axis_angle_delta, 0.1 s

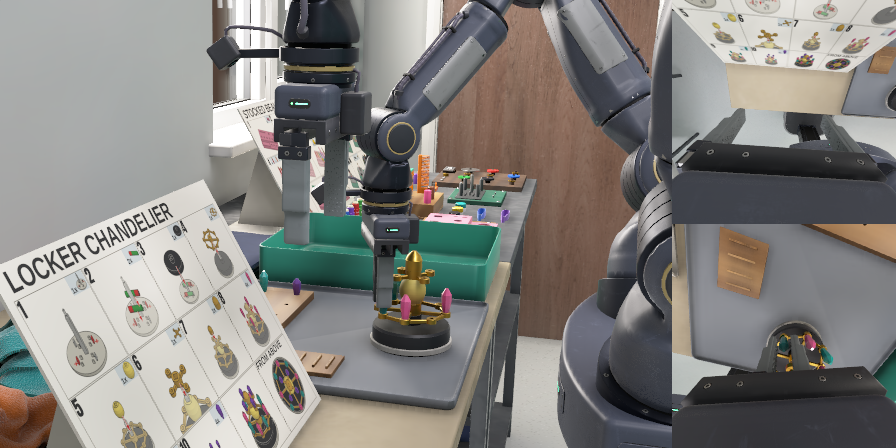R 425 -130 82, 0 0 -100, 38 -92 0, 18. L 400 280 281, 0 0 -100, 0 -100 0, 110. Base. Camera 167 1071 461, 26 -94 -22, -96 -27 2

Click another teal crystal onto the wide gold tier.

right position: 0.0 0.0 0.3; rotation: -0.76 0.59 0.27 0.1; gripper: 2.7
left position: 0.0 0.0 0.0
base: 0.0 0.0 0.0
